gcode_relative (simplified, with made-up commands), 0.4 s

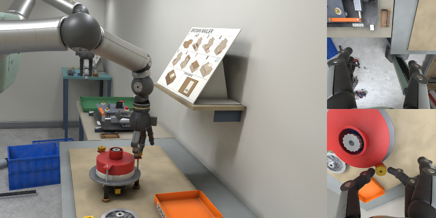R 575 -229 156, 1 0 -100, 46 89 0, 29, tips 0 -25 144, 23 87 141, 0 22 146, -23 93 138. L 398 392 323, 0 0 -100, 0 -100 0, 126, tips 0 76 145, 23 -74 147, 0 -74 147, -23 -74 147. Base. Camera 372 -1280 572, 25 94 -23, 97 -24 8

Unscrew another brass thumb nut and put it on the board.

T1 G91 G1 X0.3 Y-1.4 Z0.1 A-0.1 B0.3 C-50.6 S29.5
T1 M100 (index) 0.0 6.7 -5.4
T1 M100 (middle) 0.0 0.7 1.1
T1 M100 (ring) 0.0 4.4 -3.9
T2 G91 G1 X0.0 Y-0.4 Z0.1
